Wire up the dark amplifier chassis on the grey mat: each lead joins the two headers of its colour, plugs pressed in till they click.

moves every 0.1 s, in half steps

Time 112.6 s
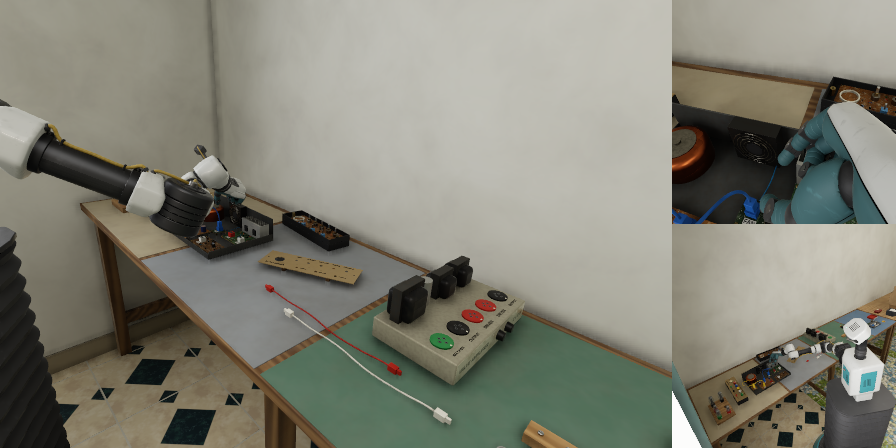C522 R413605544457577546569496572018t515524624i515570625m507543574r490540566l479539559e426570422

B498497500
R499496498 B495495500
B492492500
B490488499
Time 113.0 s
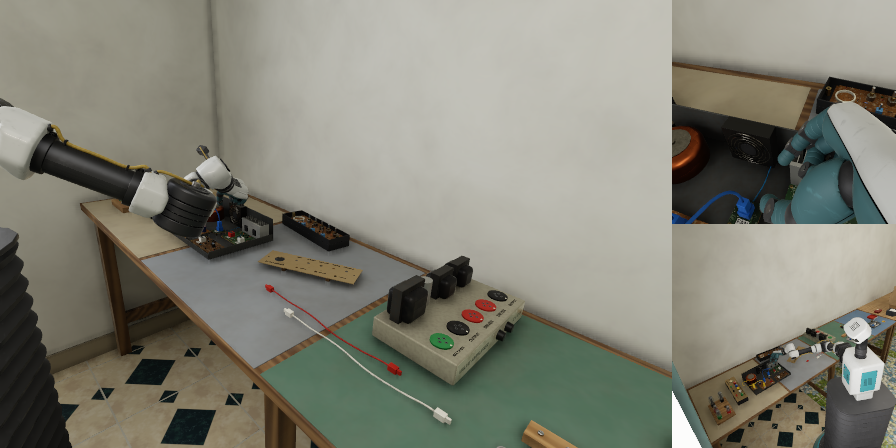C522 R416605542457577546569496572018t515524624i515570625m507543574r490540566l479539559e428570421

B487485499
B485483499
B482481500
B480478500
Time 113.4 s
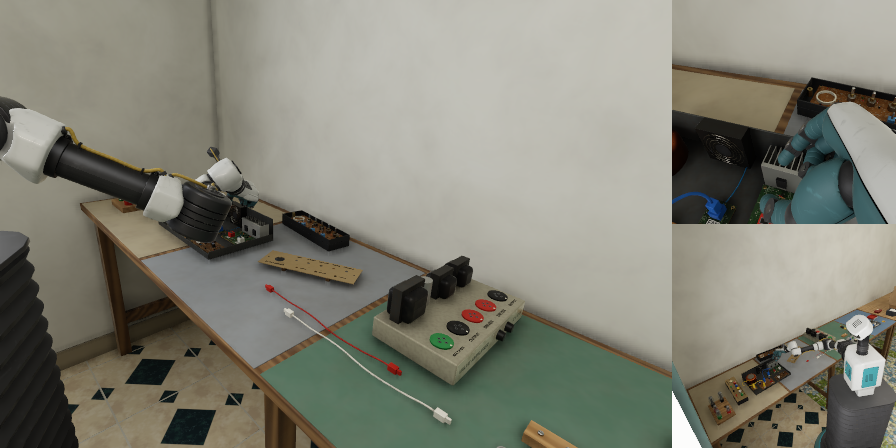C522 R424605538457577546570496572018t515524624i515570625m507543574r490540566l479539559e437570417

B478475499
B476473499
B475471499
B473470499
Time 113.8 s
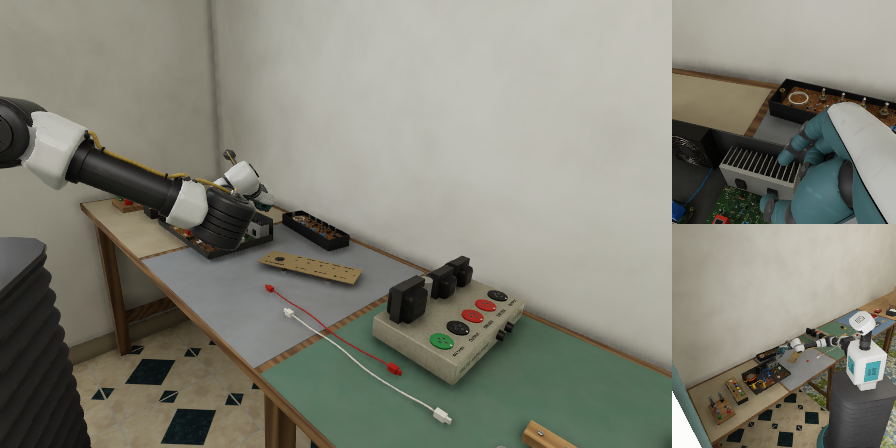C522 R439605531457577547570496572018t515524624i515570625m507543574r490540566l479539559e450570410

B472468499
B470467499
B469465499
B468465499
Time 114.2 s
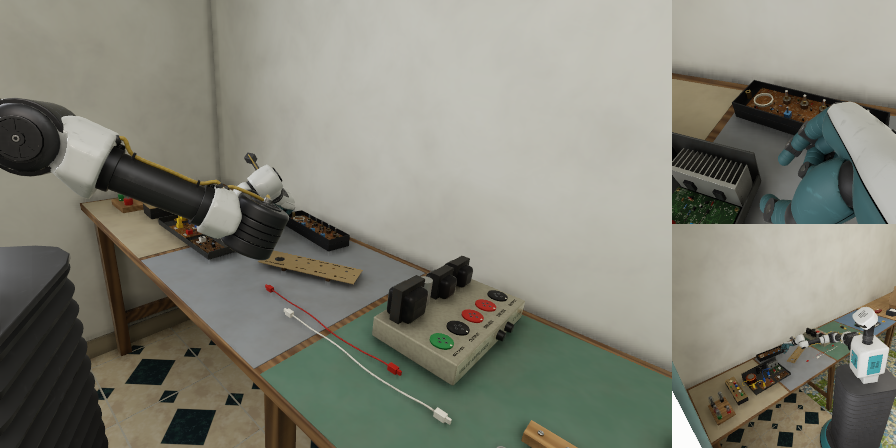C522 R456605522457577547570496571018t515524624i515570625m507543574r490540566l479539559e467571401

B469465499
B469464499
B469464499
B468465499
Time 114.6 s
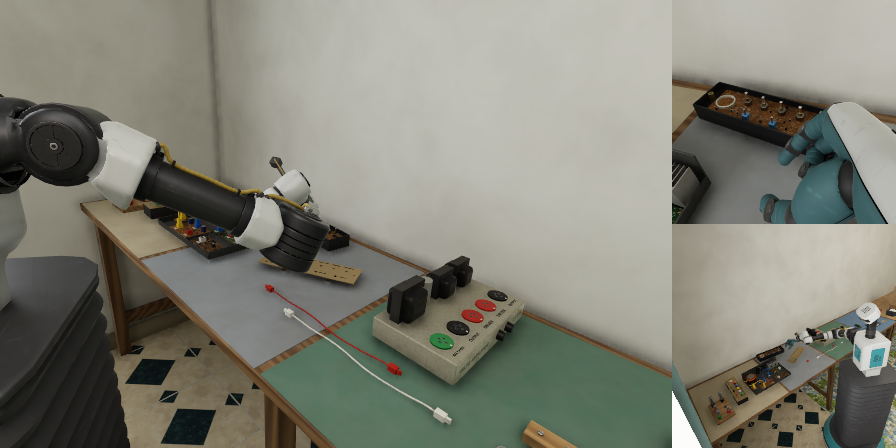C522 R475605512457577547570496571018t515524624i515570625m507543574r490540566l479539559e485570392

B468466499
B469466499
B471467499
B472467499
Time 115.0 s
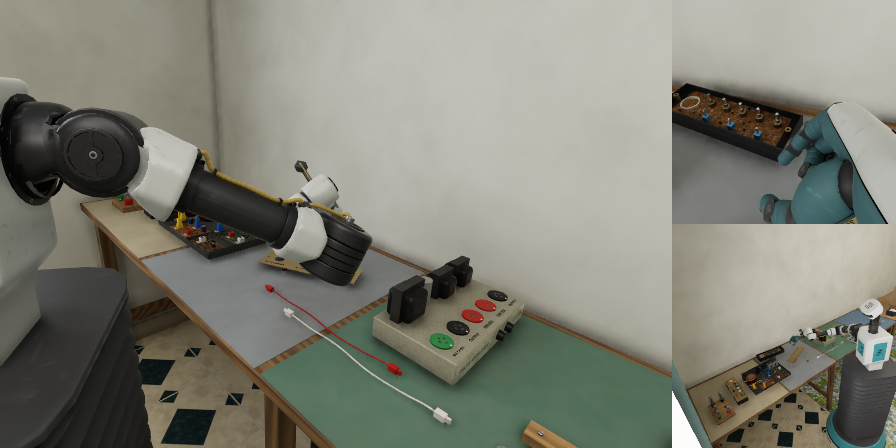C522 R492605503457577547570496571018t515524624i515570625m507543574r490540566l479539559e502570383

B473469499
B474471499
B476473499
B478476499
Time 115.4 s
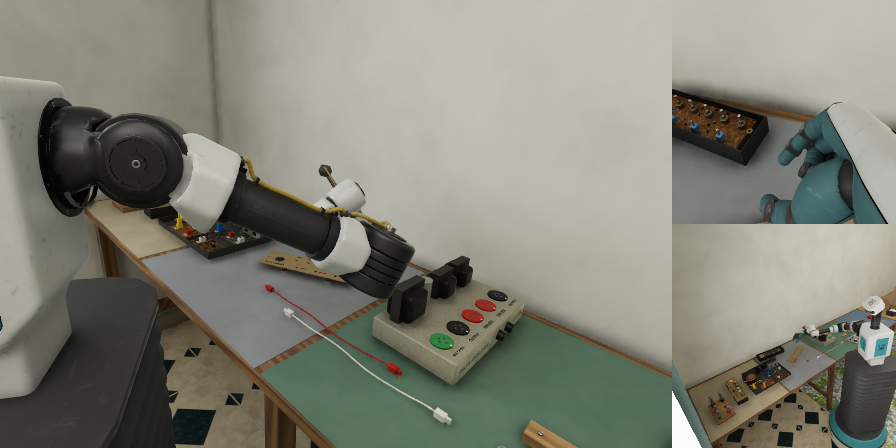C522 R507605496457577547571496571018t515524624i515570625m507543574r490540566l479539559e517570375

B480477499
B482480500
B484482500
B486485500
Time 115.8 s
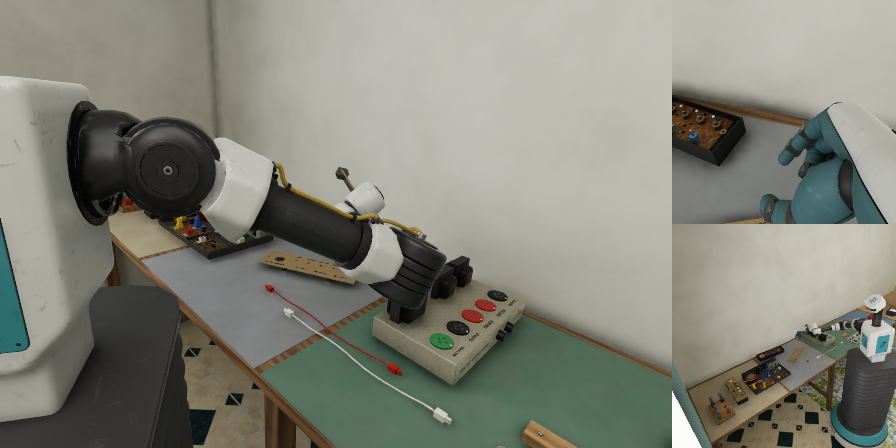C522 R517605490457577547571496571018t515524624i515570625m507543574r490540566l479539559e527570369

B490488499
B492491500
B495494500
B497497500
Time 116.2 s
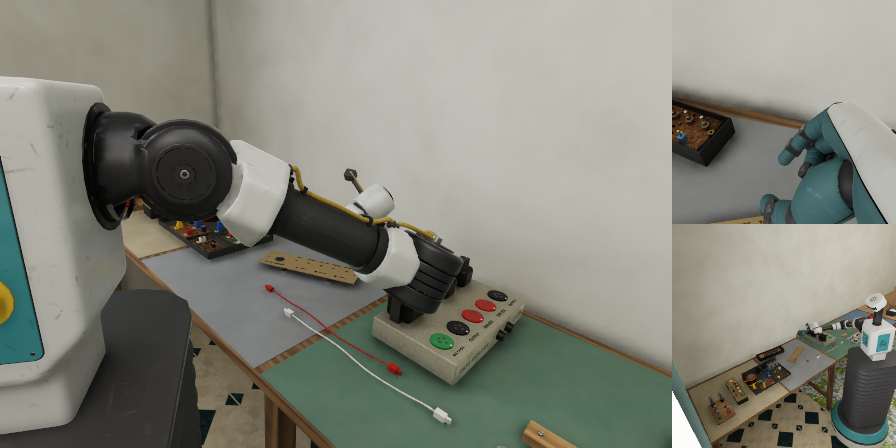C522 R521605488457577547571496571018t515524624i515570625m507543574r490540566l479539559e532570367

hold
hold
R497496499500498500500
R492498496497488497500
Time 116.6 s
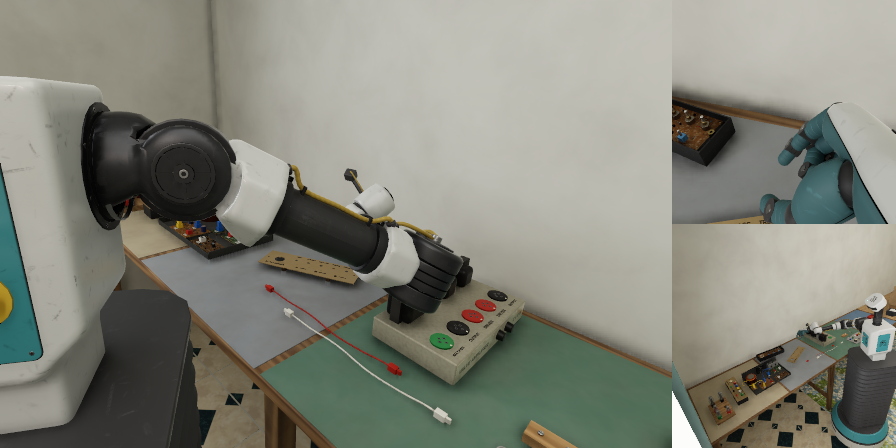C522 R521605488457577547570496571018t515524624i515570625m507543574r490540566l479539559e532570366

R486498494494476494500
R476498491490462488500
R467498489489452485500
R465500488488446481500
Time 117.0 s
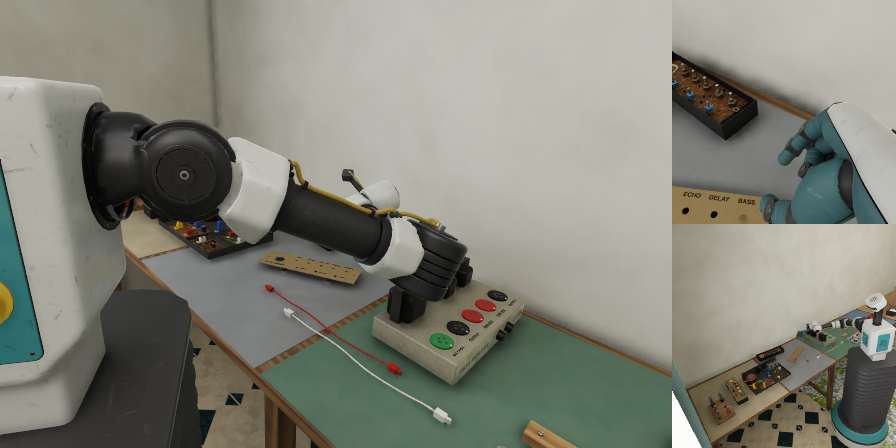C522 R516606486454584529549496587018t515524624i515570625m507543574r490540566l479539559e534567368

R463500489490444480500
R462502487491444480500
R462500485493444479500
R462500485497444478500
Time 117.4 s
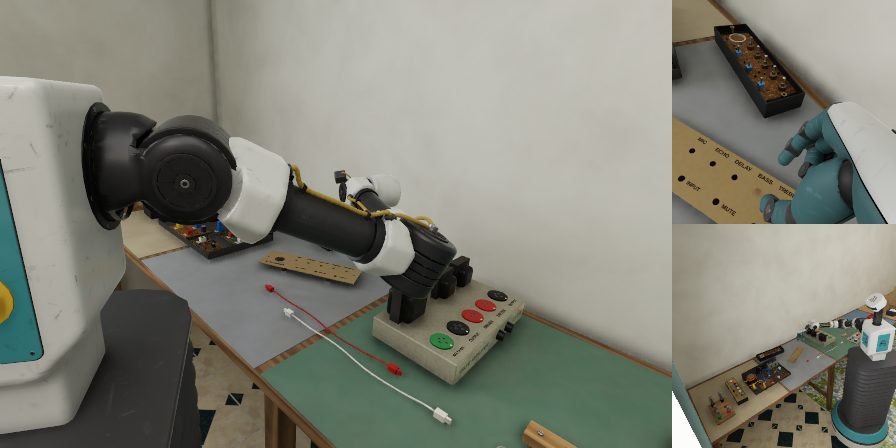C522 R509607483459591508512497599018t515524624i515570625m507544574r490540566l479539559e531568373

R460500486500444479500
R460502486500444479500
R460502486502444479500
R462502485503444478500
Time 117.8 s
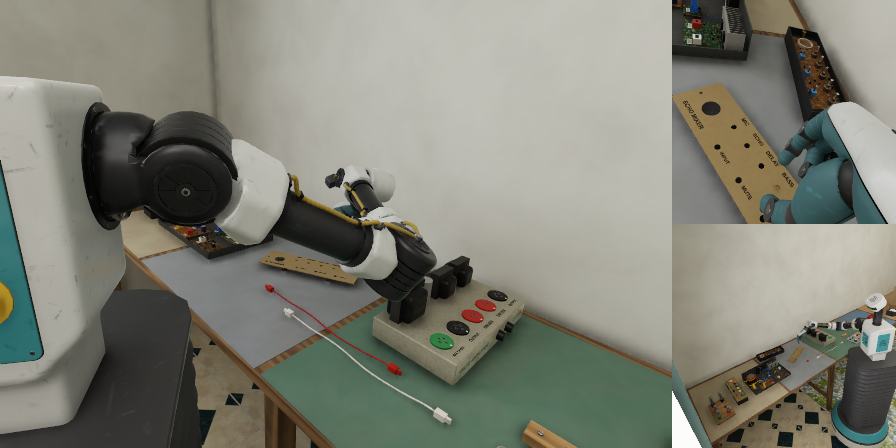C522 R503608480470595496479497598018t515524624i515570625m507544574r490540566l479539559e526573378

R461500483506444479500
R461500483508444479500
R460502481510444480500
R460502481513444481500
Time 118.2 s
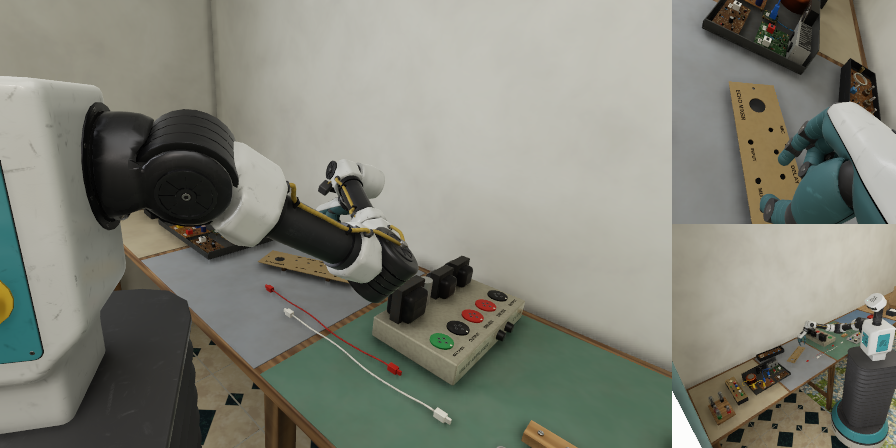C522 R495610476488599493440498580018t515524624i515570625m507544574r490540566l479539559e521577383

R460502481514446483500
R462500481514446485500
R462502479515446487500
R462502479517444488500
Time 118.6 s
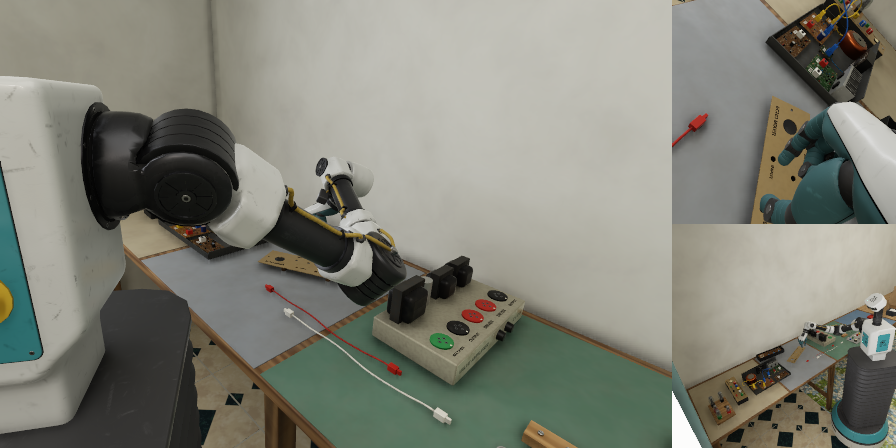C522 R489611473499600501415498552018t515524624i515570625m507544574r490540566l479539559e517580385

R462504479520444490500
R464502480520444491500
R464502478521444493500
R464502480522446495500
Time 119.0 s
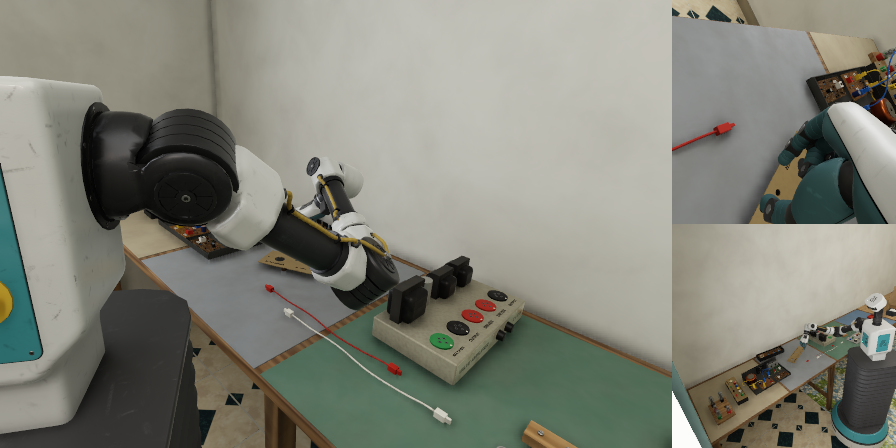C522 R482612470501599515401499517018t515524624i515570625m507544574r490540566l479539559e514583385

R466504477522446495500
R466504479520446498500
R466504479521444502500
R466504479520444504500
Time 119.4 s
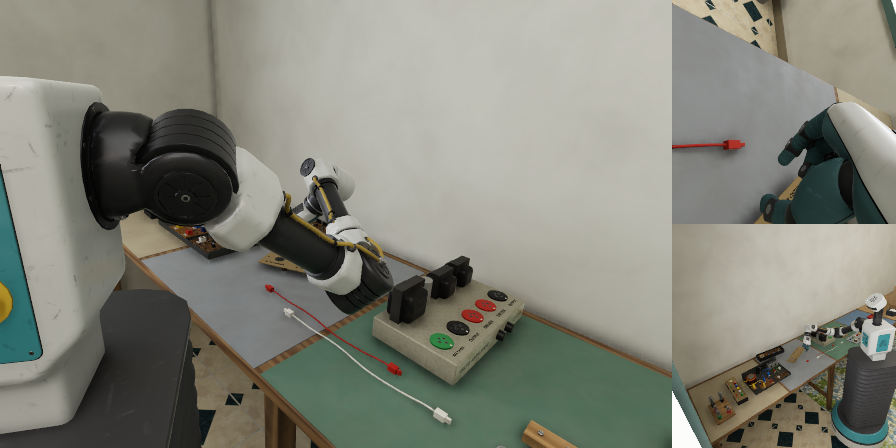C522 R475613467493595529402499479018t515524624i515570625m507544574r490540566l479539559e512585385

R468504479521444506500
R467504481519444508500
R469504481519446508500
R471506482518448509500
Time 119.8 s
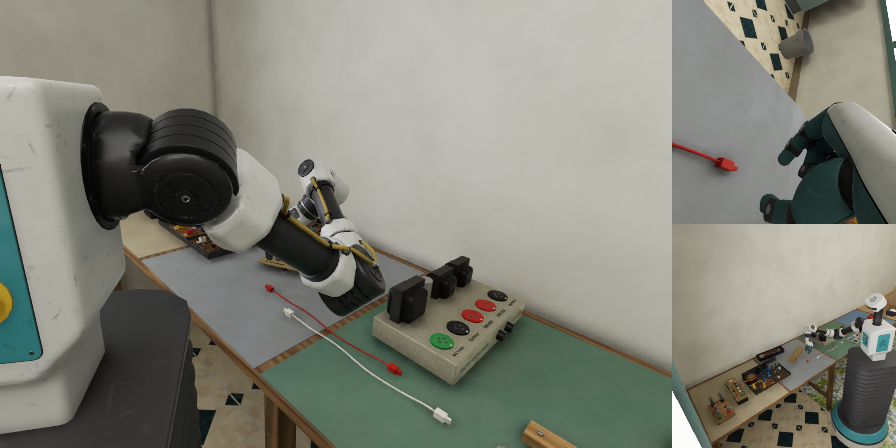C522 R468614463476590536416500445018t515524624i515570625m507544574r490540566l479539559e509587386

R474512483516454510500
R480526490509468508500
R487538494506482505500
R494530495
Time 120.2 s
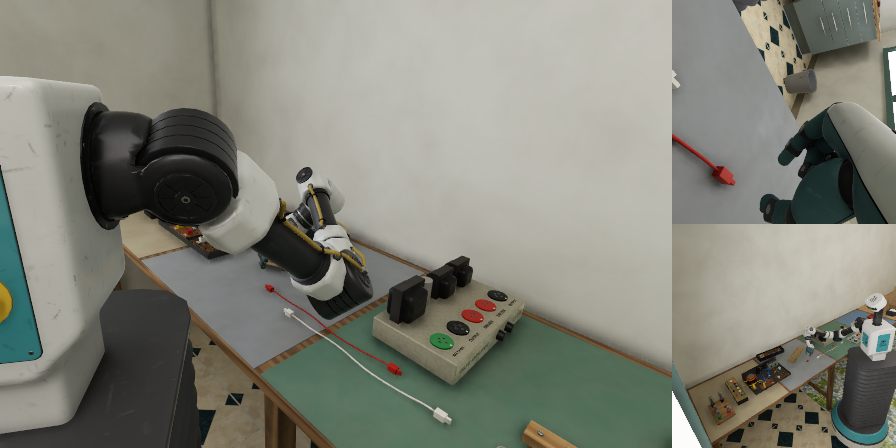C522 R465620462465587535429500430018t515524624i515570625m507544574r490540566l479539559e505590387

hold
hold
hold
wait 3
R501496497
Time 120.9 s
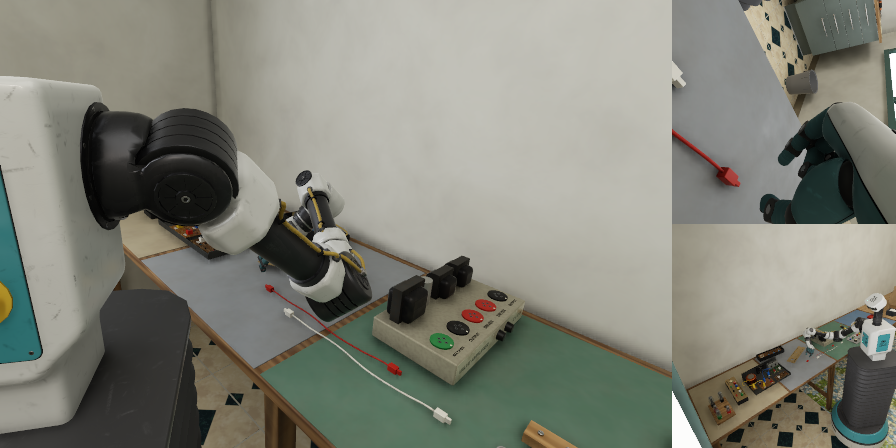C522 R465621462465587536429500430018t515524624i515570625m507544574r490540566l479539559e504590387

hold
hold
hold
R499510496509498508500t500503500i500496500
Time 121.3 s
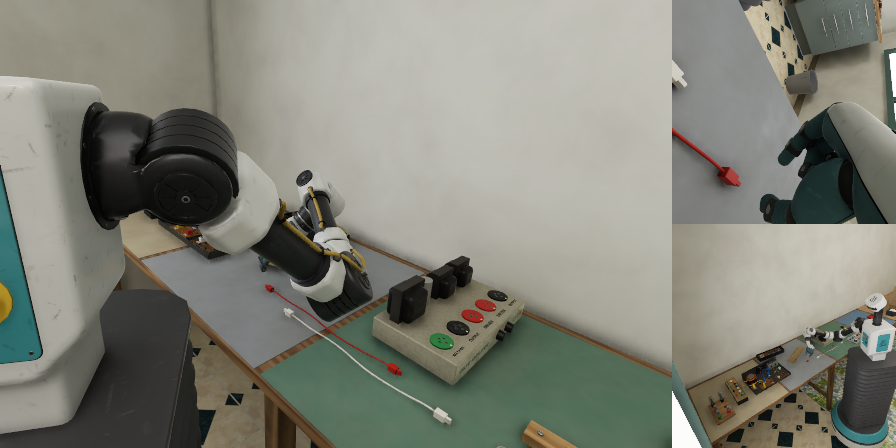C522 R465621462465586536429500430018t515524624i515570625m507544574r490540566l479539559e504590387

R500524494518498517500t500504499
R503542491528498529500t500503500
R505550490534498533500t500504499i501496499
R505556494531498532500t500500501i500499500
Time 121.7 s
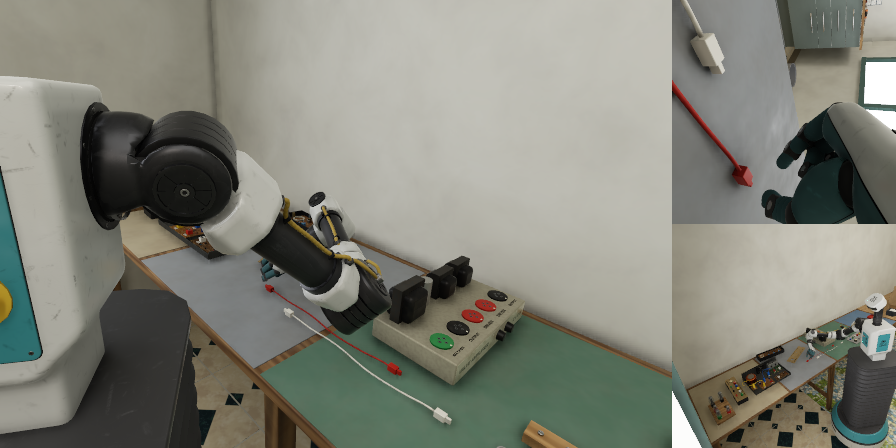C522 R465630461449570550430500428011t516529624i516565625m507544574r490540566l479539559e511590379

R501552497525498526500t500503499i501496499r500500499
R496542501515500514500t500507498i501491498m500500497r500500497l500500498
R492530502508500506500t499499500i499501500m500500501r500500501l500499500
R494514502r500500501l500500501
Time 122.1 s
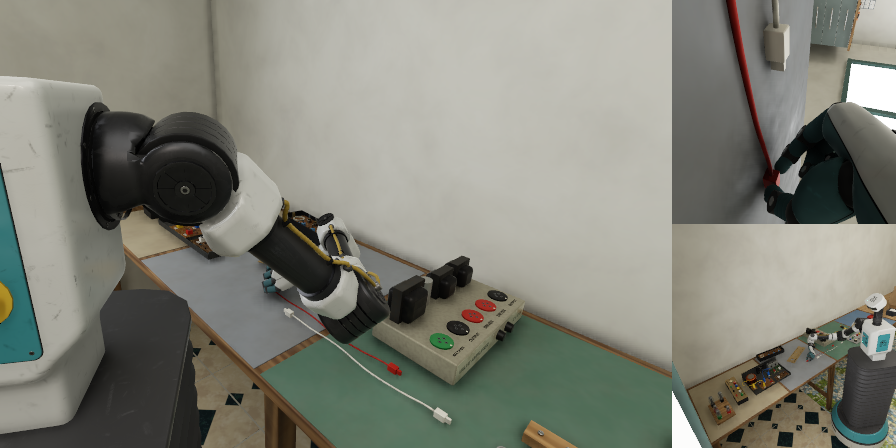C522 R465637462442560555431500428007t515531623i516562624m507543573r490540565l479539559e510592376

Rl500500501
Ri500503501
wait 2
Rt500505500i500495500
hold
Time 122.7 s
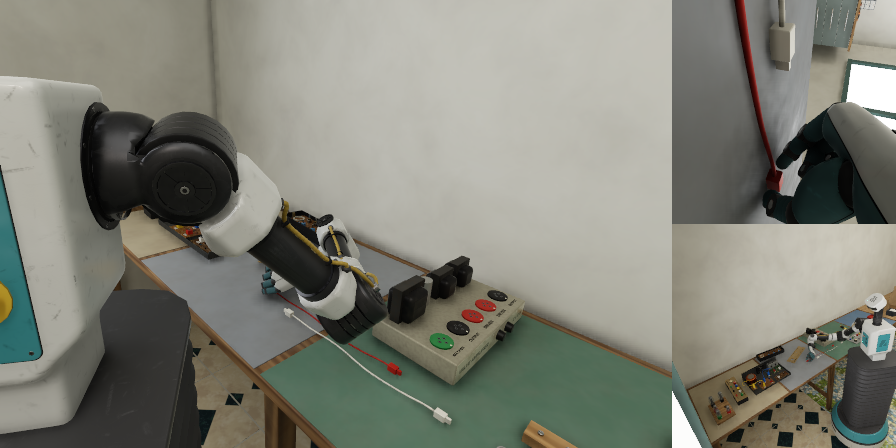C522 R465638462442560555431500428009t515530624i515564626m507544575r490540566l479539560e509593377

Ri500495500
Rt500504500i500495500
Ri500495500
Rt500503500i501494500
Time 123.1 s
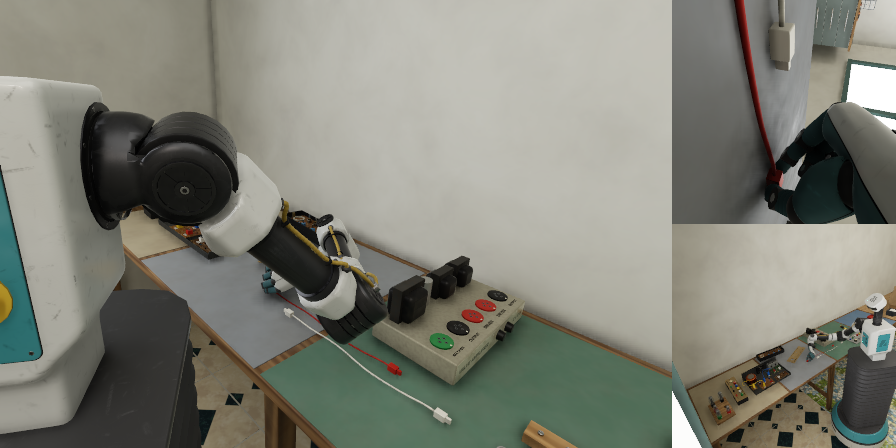C522 R465638462442560555431500428003t515534624i516559626m507544575r490540566l479539560e509593377

Rt501500500i500498499
Rt501505498i501494497m500500498r500500499
Rt501511497i502489496m500500497r500500497l501500497
Rt501515495i502487495m500500497
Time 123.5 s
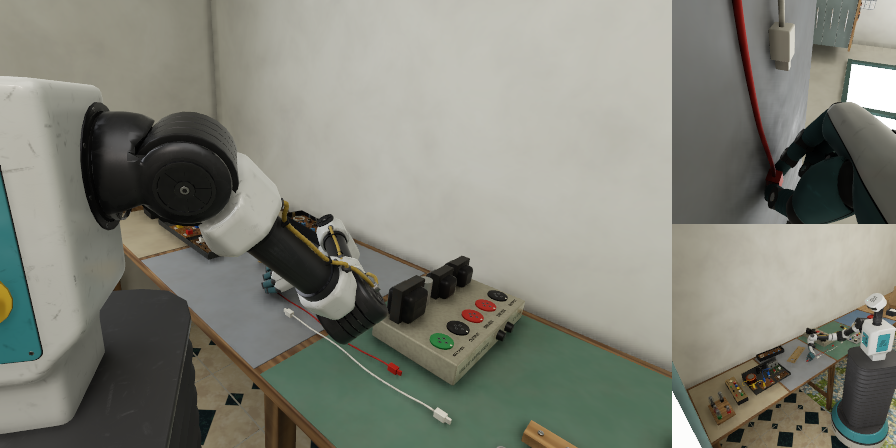C522 R465638462442560555431500428001t515534624i516557625m507544573r490540564l479539558e509593377

Rm500500497r500500497
Ri502487495m500500497r500500497l501500497
Rm500500497
Rm500500497r500500497
Rm500500497r500500497l500500498
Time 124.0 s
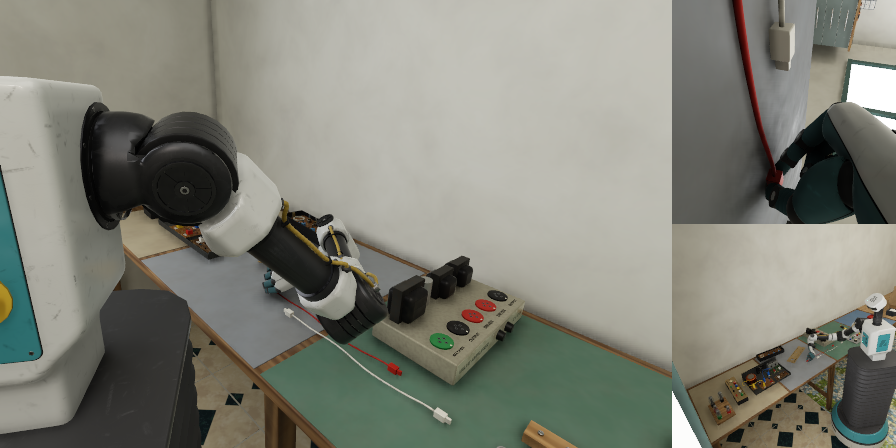C522 R465638462442560555431500428000t515535624i516557625m507544569r490540561l479539555e509593377

hold
Rt502513496m500500497r500501498l500501498
R499492498
R497472499m500500497r500501498
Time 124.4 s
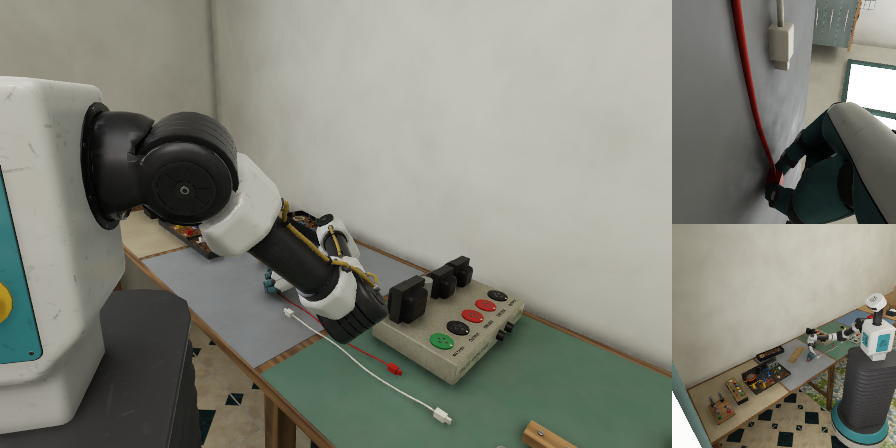C522 R465637462442560555431500428000t515535624i516557625m507544565r491540558l479540552e510593377

R499446498497504499500
R501426496494516494500m500501498r499501499l500501499
R502420493488530489500
R501426491483540486500
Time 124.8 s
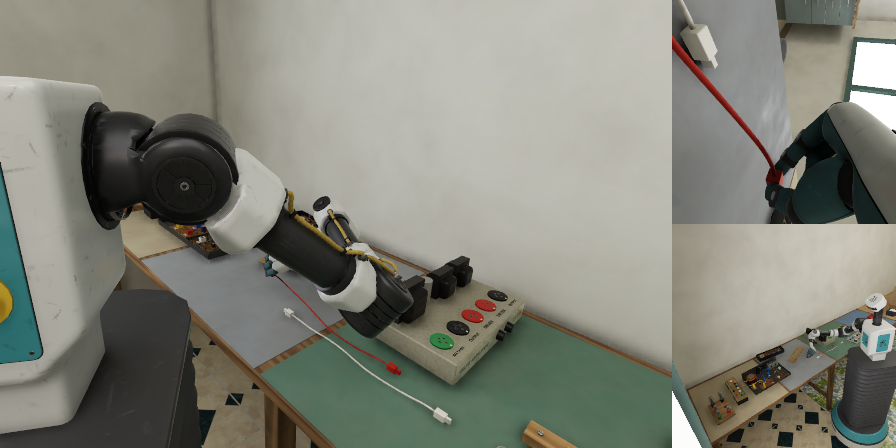C522 R465624461454566559422500438001t515535624i516557625m507545563r490541557l479541551e518587373

R501436489481546487500r500502499l500501499
R499444492479548488500
R500444494478548490500
R501444496477548493500
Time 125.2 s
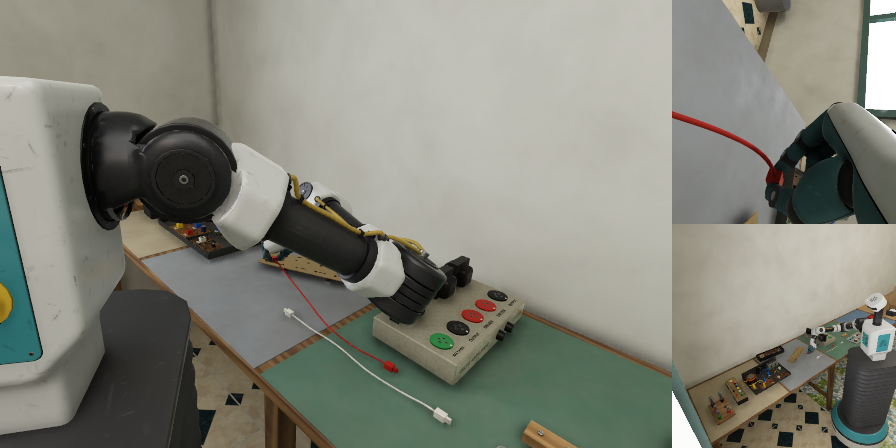C522 R467614460479577559406500466001t515535624i516557625m507545563r490543556l478542551e528577369

R501446496477548495500
R501446496476548497500
R503446495476548497500
R503446497475548500500
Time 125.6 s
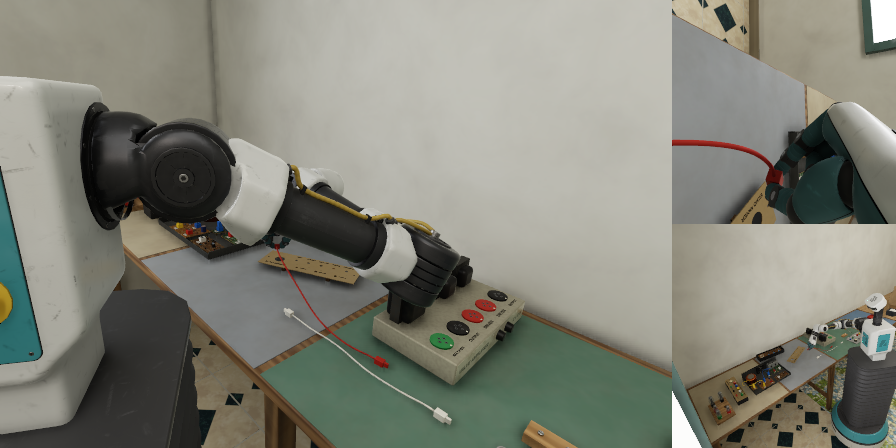C522 R469604459499587550400500497001t515535624i516557625m507545563r490543556l478542551e532569369

R503446497475548502500
R504446499476550503500
R504446499477550505500
R504446499475548508500
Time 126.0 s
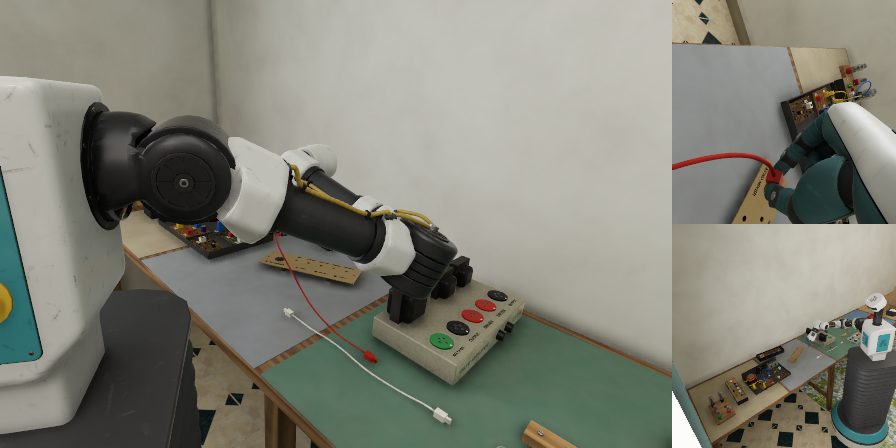C522 R470595458509593536403500526001t515535624i516557625m507545563r490543556l478542551e532568372

R506446498476548510500
R506448498478546509500
R506452498480544510500
R504458499484538509500
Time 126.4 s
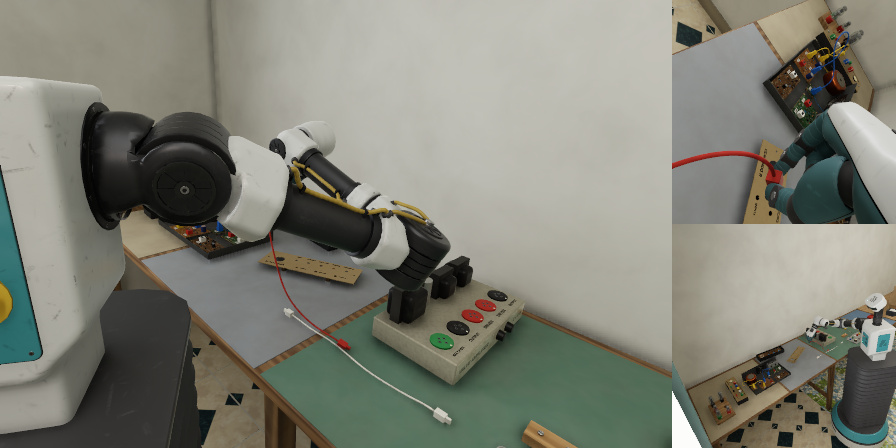C522 R472585457511598516418500557001t515535624i516557625m507545563r490543556l478542551e530567377

R504464499488530508500
R499478498494518506500
R499488498497508503500
R497496499
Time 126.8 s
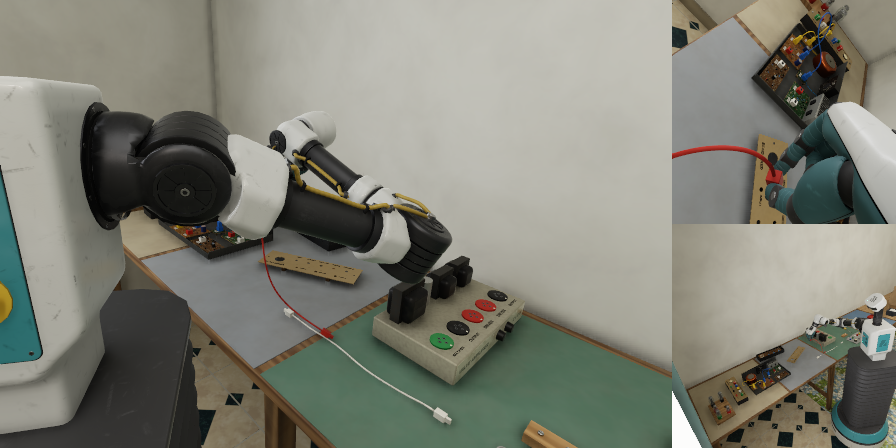C522 R473582457509599510425500566001t515535624i516557625m507545563r490543556l478542551e531565378

hold
hold
hold
hold
